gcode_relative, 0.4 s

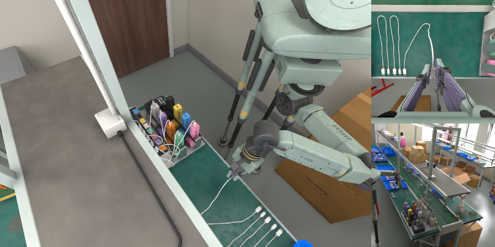R 548 -260 198, 15 -18 -97, -76 -65 0, 11. Base. Camera 831 -431 928, -57 -4 -82, -8 100 0

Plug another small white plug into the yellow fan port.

G91 G1 X-39.7 Y-59.5 Z62.4 A-5.0 B-4.3 C0.3 S0.0
